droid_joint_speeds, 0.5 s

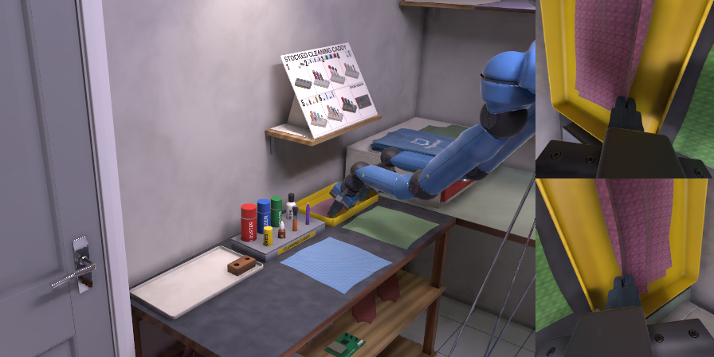R joints -4 29 62 -2 -60 -86, 715 -179 25, 50 0 -86, 86 0 50, 3. L joints -20 36 50 -12 -58 -66, 714 28 25, 50 1 -87, -87 -1 -50, 3. Torso joints 688. Base. Camera -414 1703 938, 61 -71 -36, -76 -66 0

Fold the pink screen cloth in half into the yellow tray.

[0.00, -0.05, 0.09, -0.01, -0.01, 0.00, 1.00, -0.01, -0.05, 0.10, -0.01, -0.02, 0.00, 1.00, 0.000, 0.000, 0.000, 0.000]
